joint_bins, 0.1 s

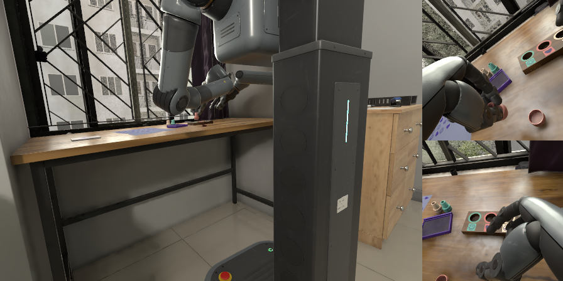R joints 18 51 -23 107 68 -53 50, 592 -169 854, -12 70 -71, 98 -2 -18, 28, tips 17 16 124, 26 77 125, 6 44 75, -13 40 66. L joints 26 10 -58 101 -24 -96 75, 530 -21 835, 24 9 -97, -93 -27 -25, 5, tips 17 -37 123, 24 -55 124, 6 -62 124, -14 -43 56. Torso joints 603. Base. Camera -379 471 854, 84 -52 -16, -53 -85 -5

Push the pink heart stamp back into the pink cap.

128 128 128 128 128 128 128 76 128 128 128 128 128 128 128 128 128 128 128 128 128 125 125 124 125 128 131 0 128 129 128 128 128 128 128 128 128 128 128 128 128 128 128 128
